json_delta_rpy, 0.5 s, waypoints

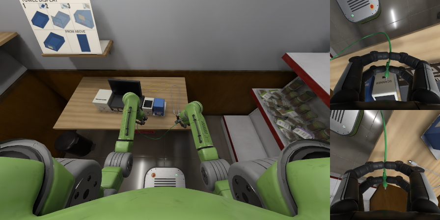R 473 -124 68, 20 12 -97, 82 53 23, 0, tips 19 -7 131, 18 5 130, -18 9 129, -18 -11 129. L 458 180 91, -1 0 -100, 34 94 -1, 0, tips 18 12 129, 18 1 129, -18 -4 132, -18 16 132. Base. Camera 101 1 813, 54 0 -84, 0 -100 0

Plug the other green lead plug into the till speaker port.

{"right": {"position": {"x": -8.9, "y": 113.9, "z": 9.5}, "rotation": {"roll": 7.7, "pitch": -11.2, "yaw": 30.0}, "thumb": {"thumb_x": -0.4, "thumb_y": 16.5, "thumb_z": -13.5}, "index": {"index_x": 0.0, "index_y": -24.9, "index_z": -21.2}, "middle": {"middle_x": 0.0, "middle_y": -23.8, "middle_z": -17.9}, "ring": {"ring_x": 0.0, "ring_y": 24.5, "ring_z": -17.9}}, "left": {"position": {"x": 16.5, "y": 138.8, "z": -3.0}, "rotation": {"roll": 0.4, "pitch": 0.0, "yaw": 11.0}, "thumb": {"thumb_x": 0.2, "thumb_y": -8.0, "thumb_z": -5.7}, "index": {"index_x": 0.0, "index_y": 12.6, "index_z": -11.1}, "middle": {"middle_x": 0.0, "middle_y": 20.6, "middle_z": -15.7}, "ring": {"ring_x": 0.0, "ring_y": -21.9, "ring_z": -13.6}}}
